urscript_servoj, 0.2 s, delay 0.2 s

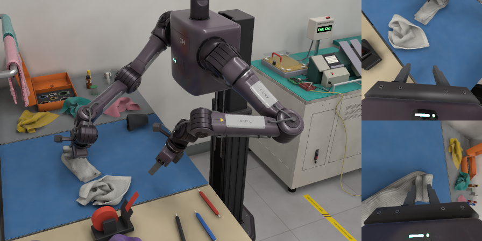R joints 49 -9 -49 44 -42 -108 82, 582 -64 831, 19 -68 -71, -13 -73 67, 29. L joints -39 48 30 137 -69 -18 55, 343 250 891, 40 -40 -82, -71 -71 0, 59. Torso joints 733. Base. Camera 734 1333 1744, -36 -79 -50, -91 41 -1
servoj([0.8465, -0.1584, -0.8547, 0.7677, -0.7314, -1.8796, 1.4356]) # right
rq_move(189) # right
servoj([-0.6882, 0.8299, 0.5187, 2.3836, -1.2027, -0.3056, 0.9650]) # left
rq_move(118) # left
set_torso([0.733])
set_base([0.000, 0.000, 0.0000])

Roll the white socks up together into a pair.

servoj([0.7117, -0.0715, -0.6510, 1.1088, -0.8063, -1.8830, 1.4306]) # right
rq_move(154) # right
set_base([0.000, 0.000, -0.0001])
